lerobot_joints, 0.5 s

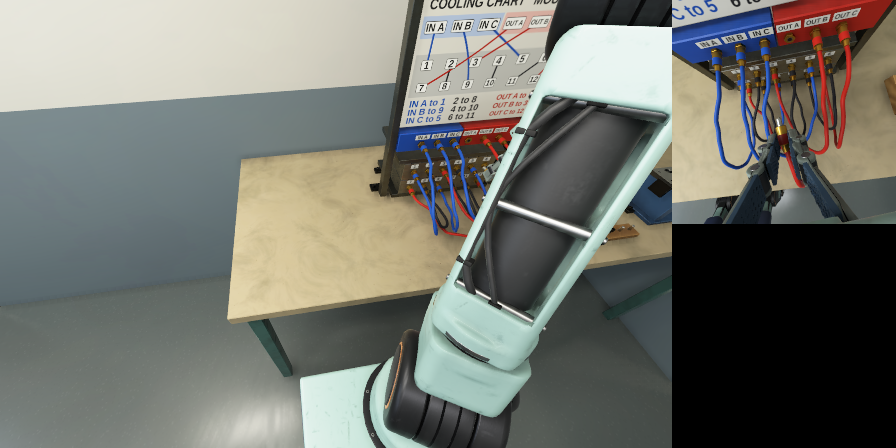R joints 29 21 -23 100 32 52 -74, 449 -341 251, 35 4 -94, 10 -100 0, 15. Torso joints 408. Base. Head -9 50. Camera -5 122 689, 63 -10 -77, -16 -99 0
{"j1.pos": 29.4, "j2.pos": 21.4, "j3.pos": -22.6, "j4.pos": 100.0, "j5.pos": 32.2, "j6.pos": 52.5, "j7.pos": -73.5, "grip.pos": 11, "t1.pos": 408.0, "forward.pos": 0.0, "left.pos": 0.0, "turn_left.pos": 0.0, "pan.pos": -9.3, "tilt.pos": 50.5}

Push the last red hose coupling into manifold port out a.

{"j1.pos": 25.7, "j2.pos": 34.6, "j3.pos": -24.1, "j4.pos": 77.6, "j5.pos": 33.3, "j6.pos": 58.8, "j7.pos": -59.5, "grip.pos": 0, "t1.pos": 408.6, "forward.pos": -0.1, "left.pos": 0.0, "turn_left.pos": 0.0, "pan.pos": -9.2, "tilt.pos": 50.4}
